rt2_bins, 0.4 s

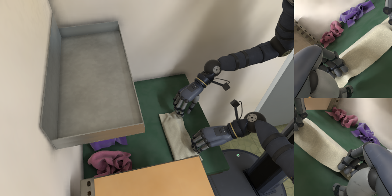R 391 -222 31, 23 21 -95, 93 24 28, 27, tips 15 26 124, 21 68 125, 4 68 125, -13 68 122, -28 71 109. L 397 -64 29, 32 -7 -94, -93 16 -33, 26, tips 15 -27 124, 21 -67 125, 4 -67 125, -12 -68 122, -27 -69 109. Camera 713 286 818, -18 -62 -76, -96 28 -1

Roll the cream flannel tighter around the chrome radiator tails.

0 115 129 130 126 138 123 155 128 126 128 128 132 128 128 131 128 128 131 128 128 131 128 115 131 130 126 144 122 156 128 130 128 128 125 128 128 125 128 128 126 128 128 125 128
